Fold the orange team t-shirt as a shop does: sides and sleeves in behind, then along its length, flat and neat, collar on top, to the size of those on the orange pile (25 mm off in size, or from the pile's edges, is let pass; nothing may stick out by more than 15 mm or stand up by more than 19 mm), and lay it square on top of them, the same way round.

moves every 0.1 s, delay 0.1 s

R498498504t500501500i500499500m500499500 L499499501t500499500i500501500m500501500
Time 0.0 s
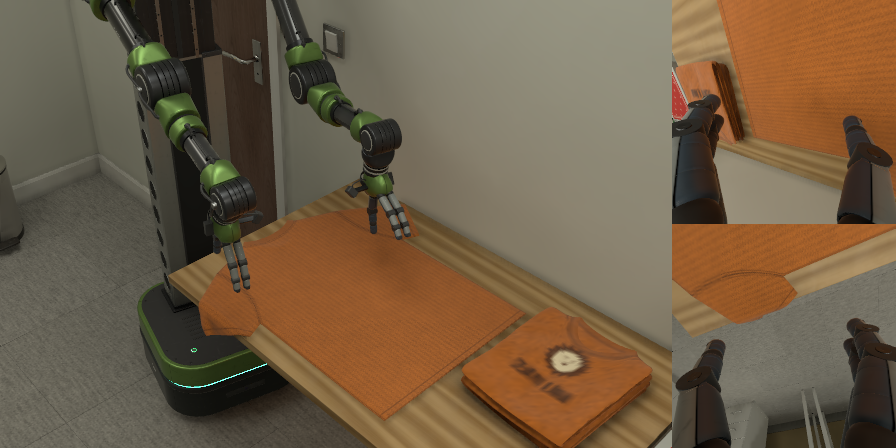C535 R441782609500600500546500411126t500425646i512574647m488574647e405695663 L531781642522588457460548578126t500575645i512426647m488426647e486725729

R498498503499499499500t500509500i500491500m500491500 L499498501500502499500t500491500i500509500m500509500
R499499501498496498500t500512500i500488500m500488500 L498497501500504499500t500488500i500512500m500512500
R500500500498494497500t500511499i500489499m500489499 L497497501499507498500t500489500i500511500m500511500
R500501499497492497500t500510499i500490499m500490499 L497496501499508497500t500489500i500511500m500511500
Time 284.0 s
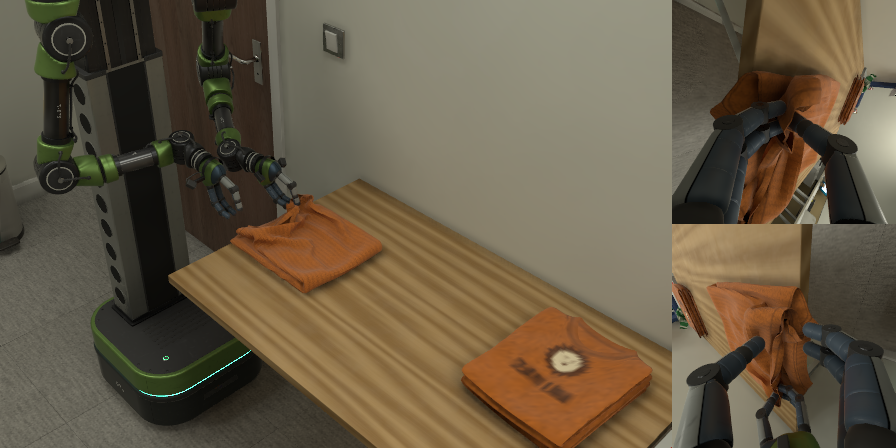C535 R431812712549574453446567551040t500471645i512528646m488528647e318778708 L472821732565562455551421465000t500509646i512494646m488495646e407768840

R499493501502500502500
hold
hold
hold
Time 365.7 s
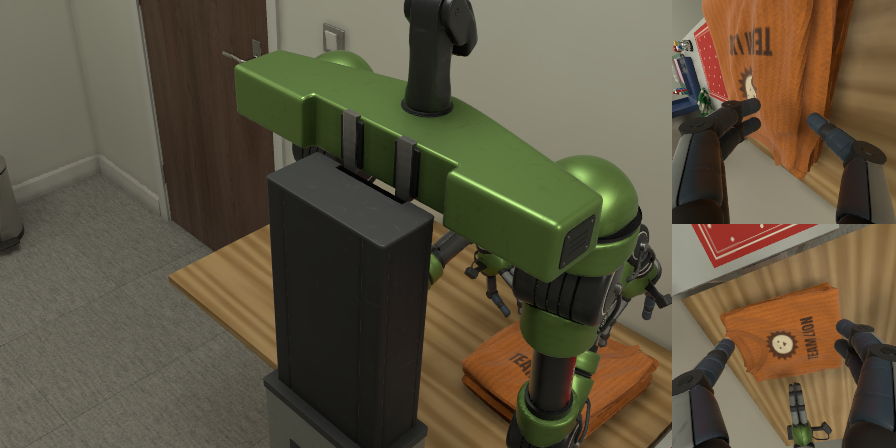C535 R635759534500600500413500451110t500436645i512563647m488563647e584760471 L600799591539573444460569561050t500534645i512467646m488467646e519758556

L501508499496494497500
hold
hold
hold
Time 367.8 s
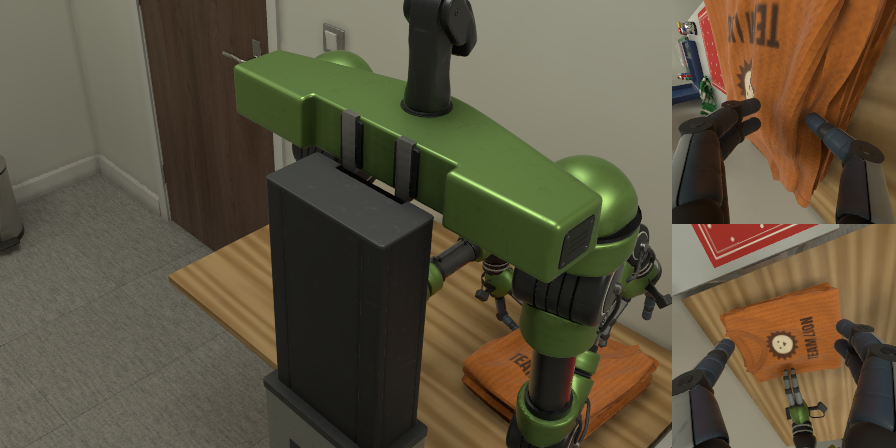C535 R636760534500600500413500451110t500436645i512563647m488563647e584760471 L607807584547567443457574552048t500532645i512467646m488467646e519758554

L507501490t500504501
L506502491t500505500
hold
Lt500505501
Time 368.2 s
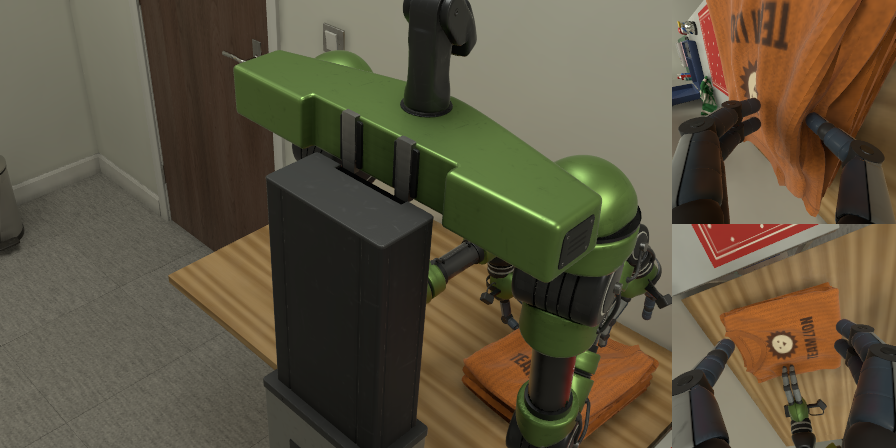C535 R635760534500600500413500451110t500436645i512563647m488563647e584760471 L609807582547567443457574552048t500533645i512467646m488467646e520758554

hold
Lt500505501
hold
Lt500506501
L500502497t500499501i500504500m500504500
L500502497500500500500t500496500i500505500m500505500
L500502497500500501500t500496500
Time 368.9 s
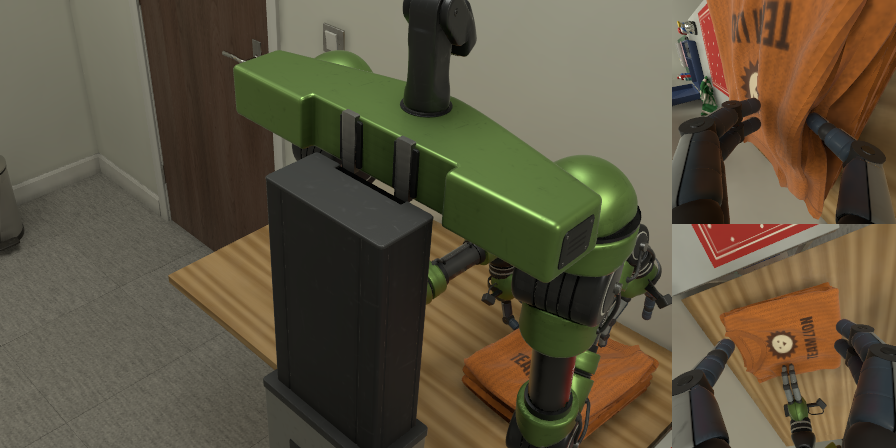C535 R635760534500600500413500451110t500436645i512563647m488563647e584760471 L609807581547568443457574552048t500533645i512468646m488468646e520758553

L500501497501500501500t500495500i500505500m500505500
L500500498501500501500t500496500i500505500m500505500
L500501498502500501500t500496500i500505500m500505500
L500501499502500502500t500496500i500505500m500505500
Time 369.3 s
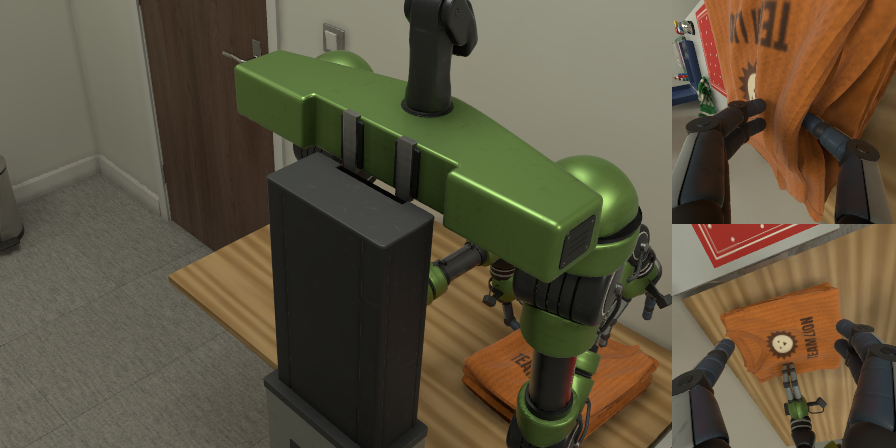C535 R636760534500600500413500451110t500436645i512563647m488563647e584760471 L610807580546569444456573553036t500527645i512474646m488474646e520758553

Lt500496500i500505500m500504500
L500501499502500502500t500496500i500505500m500504500
Lt500496500i500505500m500504500
L500501499502500501500t500496500i500505500m500504500
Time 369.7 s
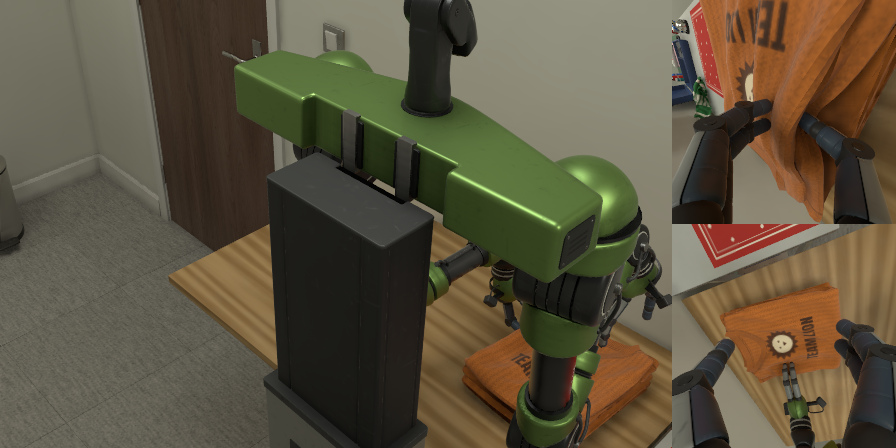C535 R636759534500600500413500451110t500436645i512563647m488563647e584760471 L610808580545570445455571554027t500523645i512479646m488479646e521758553

L499501500t500496500i500505500m500505500
L498502501t500496500i500505500m500505500
L498502501t500496500i500505500m500505500
L498503501t500496500i500505500m500505500
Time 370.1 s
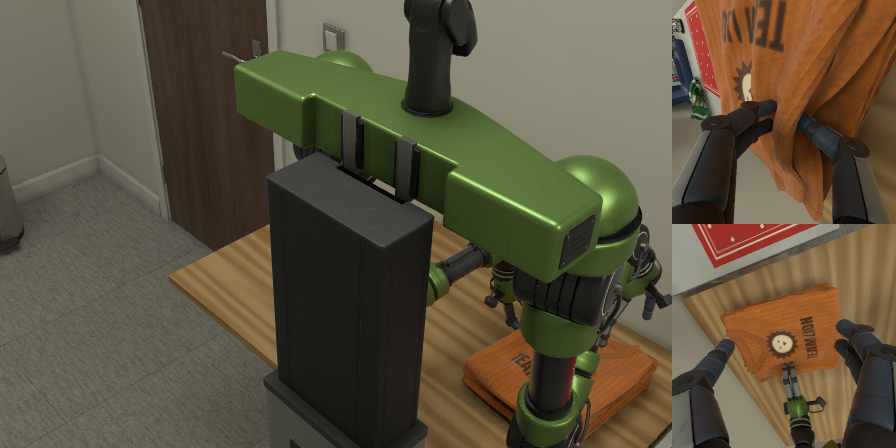C535 R636760534500600500413500451110t500436645i512563647m488563647e584760471 L609808580544572446454570555016t500518645i512485647m488484647e521758553

L498503501t500496500i500505500m500505500
L497503502t500496500i500506500m500505500
L497502502t500495500i500506500m500506500
L497502501t500495500i500507499m500507499
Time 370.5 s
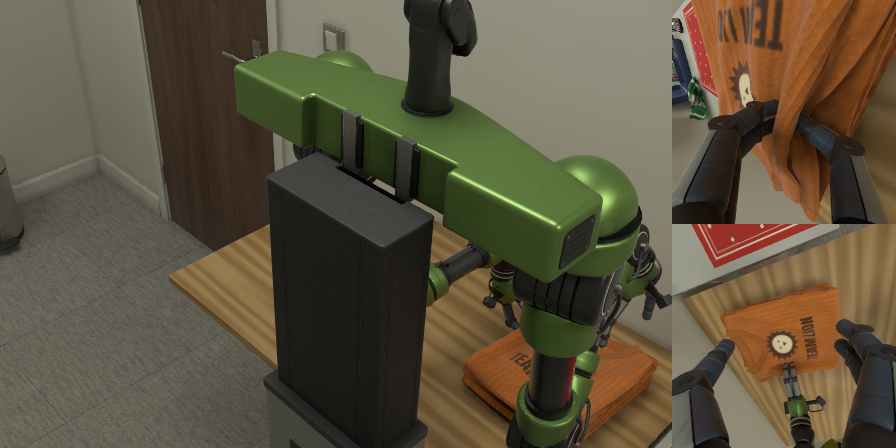C535 R636760534500600500413500451110t500436645i512563647m488563647e584760471 L609809581544572447454570555010t500515645i512489647m488488647e520758553

Lt500494500i500508499m500507499
L499501500t500499499i500509498m500508498
Lt500496498i500505498m500505498
Lt500488495i500511495m500510496
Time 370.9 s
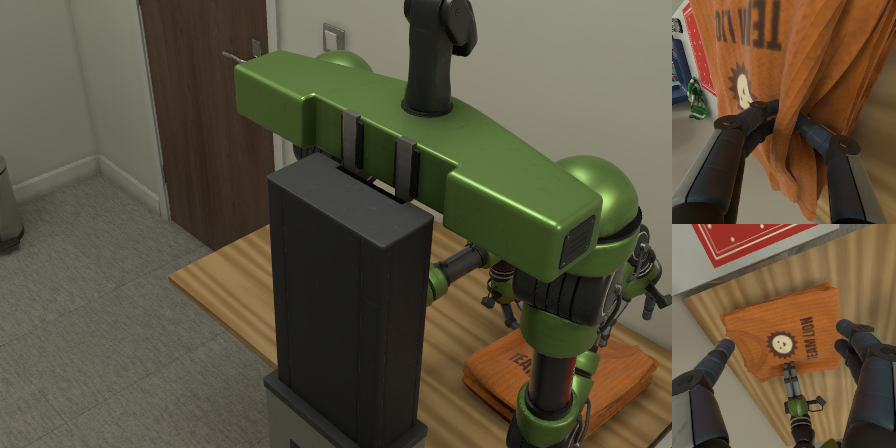C535 R636760534500600500413500451110t500436645i512563647m488563647e584760471 L608810582545572446454570555006t500513647i512491649m488490648e520758553

Lt500481492i500516492m500515493
Lt500477489i500519491m500519491
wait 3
L499497500
L498495501
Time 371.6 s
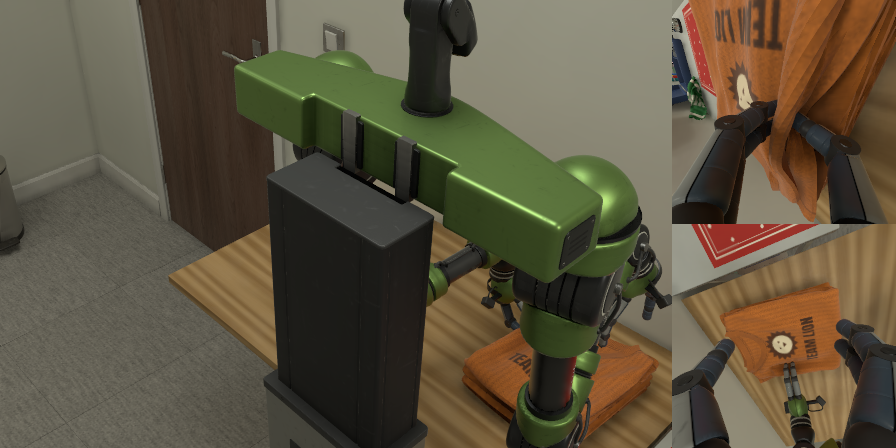C535 R636760534500600500413500451110t500436645i512563647m488563647e584760471 L608810582544572446454570555004t500512646i512492648m488491648e520758553

L497492502
L496491502
L496492503
L495494504499500499500
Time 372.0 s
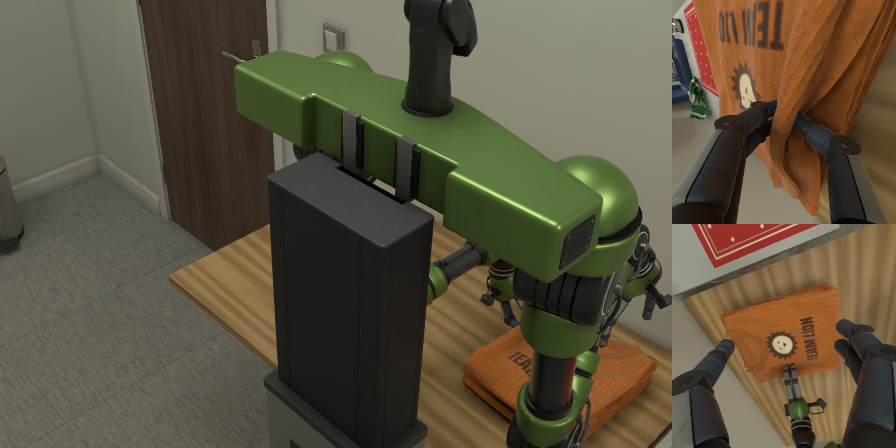C535 R636760534500600500413500451110t500436645i512563647m488563647e584760471 L608808582544572447454570555004t500512646i512492648m488491648e520758553

L495496505
L494497506498500498500
L494497506498501498500
L493498506498501498500
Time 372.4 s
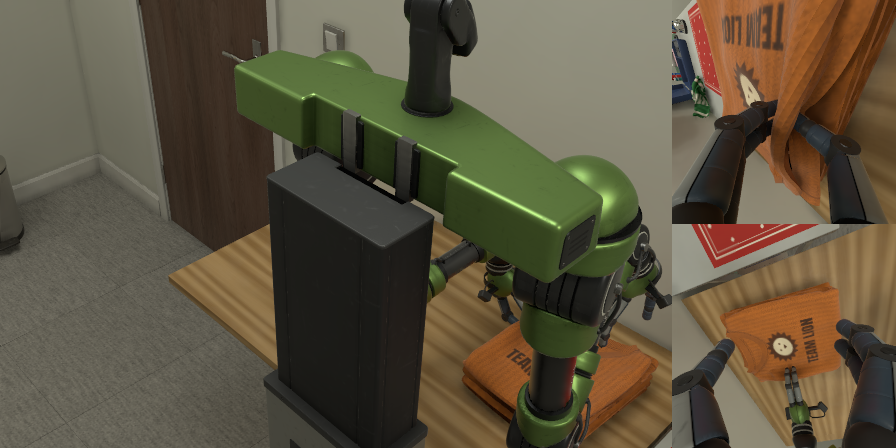C535 R636760534500600500413500451110t500436645i512563647m488563647e584760471 L607807584545571446455571554004t500512646i512492648m488491648e520758554

L493498506498500498500
L494498506498500498500
L494499506
L495499505499500499500
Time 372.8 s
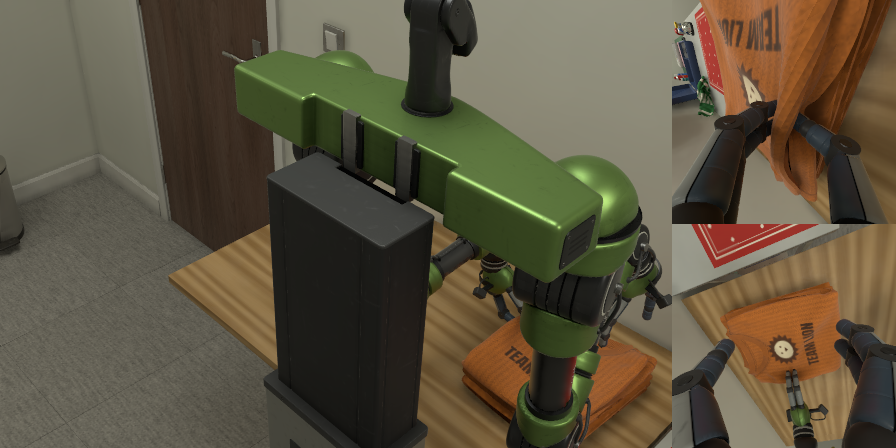C535 R636760534500600500413500451110t500436645i512563647m488563647e584760471 L605806586547568444457573553004t500512646i512492648m488491648e519758554

L496499503
hold
hold
hold
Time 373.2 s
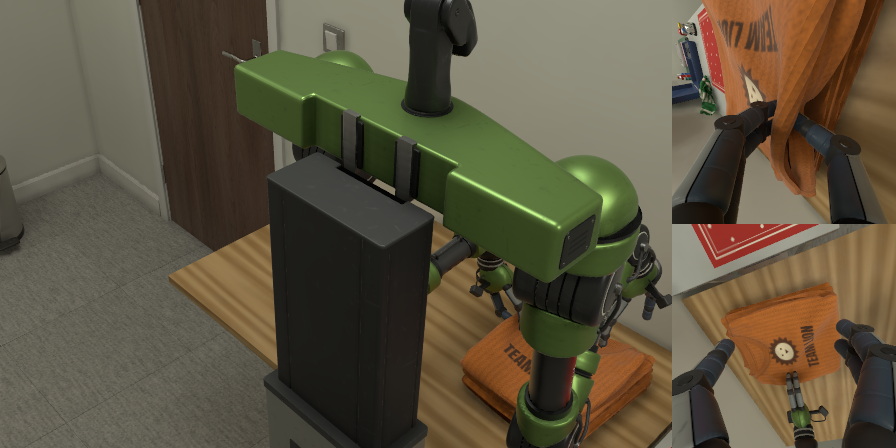C535 R636760534500600500413500451110t500436645i512563647m488563647e584760471 L604806587547567443457574552004t500512646i512492648m488491648e518758554

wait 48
L500501499499500499500
L500503499498500498500
L501504498498500498500
L501505498498500498500
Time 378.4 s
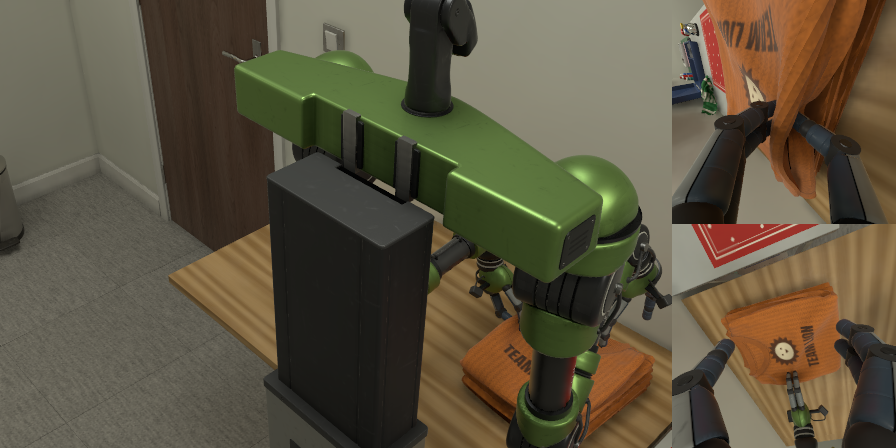C535 R636760534500600500413500451110t500436645i512563647m488563647e584760471 L604807587548566442458575551004t500512646i512492648m488491648e518758555

L501504497
L501503498
L500502498
hold
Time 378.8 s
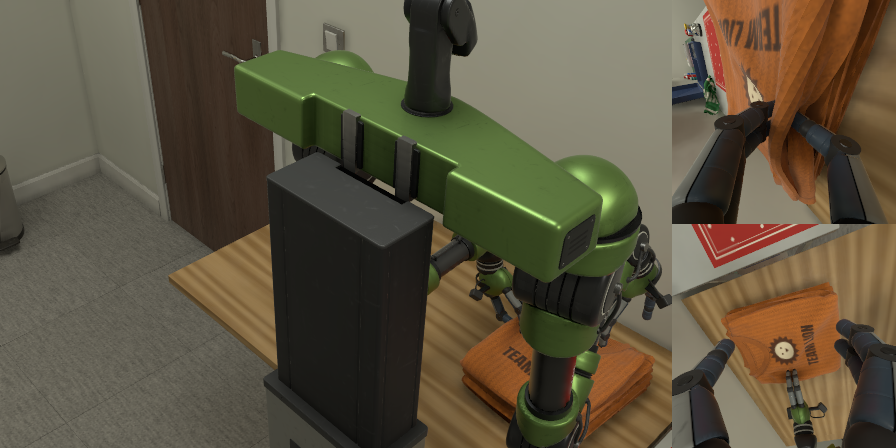C535 R636760534500600500413500451110t500436645i512563647m488563647e584760471 L604808587549565441459576550004t500512646i512492648m488491648e518758555

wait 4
L500500500
hold
hold
hold
L500499498
L501497498t500487493i500510494m500509494
L501496497t500504498i500493498m500493498
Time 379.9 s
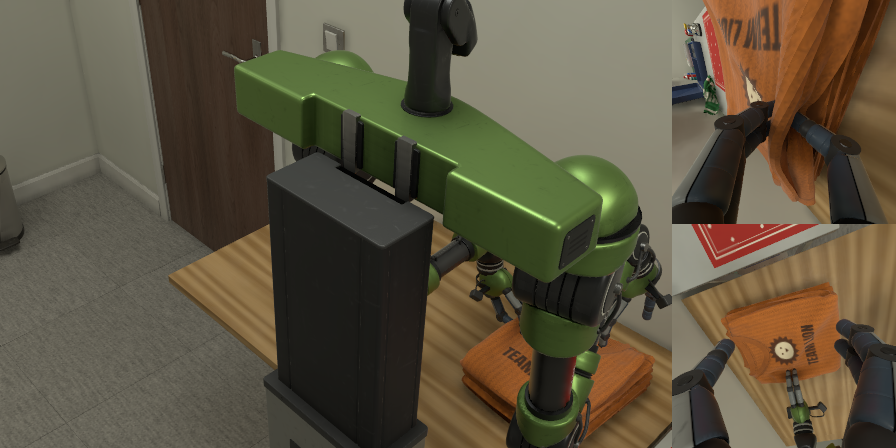C535 R636760534500600500413500451110t500436645i512563647m488563647e584760471 L604808587549565441459576550004t500512646i512492648m488491648e518758555

L501496497t500516500i500482499m500483499
L501495497t500518501i500480499m500481500
L501495497t500514501
L501495497t500506500i500494500m500494500
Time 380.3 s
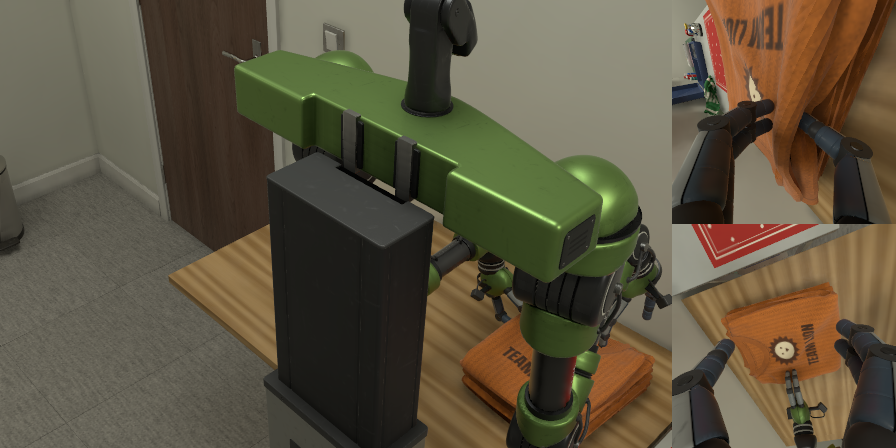C535 R636760534500600500413500451110t500436645i512563647m488563647e584760471 L605808586549565441459576550023t500521645i512481647m488481646e518758554

L501495498t500503500
L501496498
L501495498
L500495498t500499500
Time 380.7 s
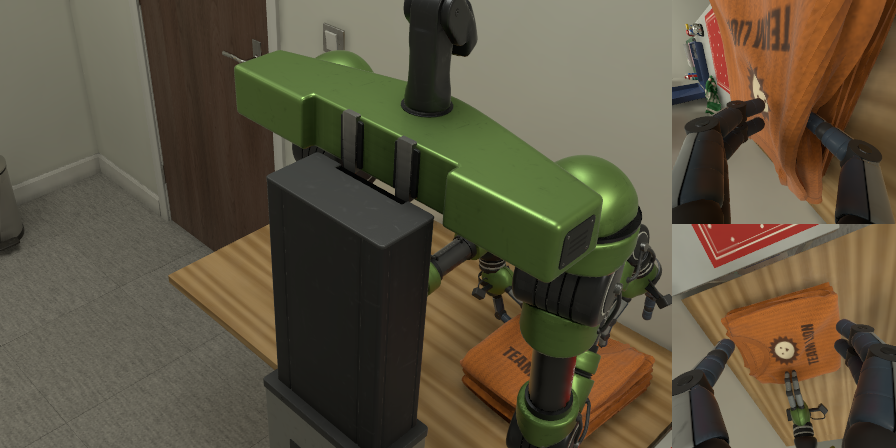C535 R636760534500600500413500451110t500436645i512563647m488563647e584760471 L605806585549565441459576550042t500530645i512472647m488472647e519758554

L500495498
L500495498
L500495499
L497496502
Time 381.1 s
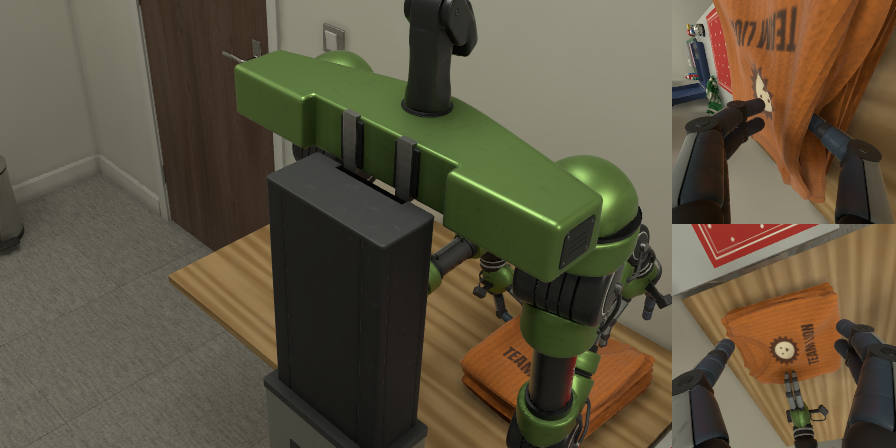C535 R636760534500600500413500451110t500436645i512563647m488563647e584760471 L606805585549565441459576550041t500529645i512472647m488472647e519758554

L494496506
L491497510
L489497512
L487497513
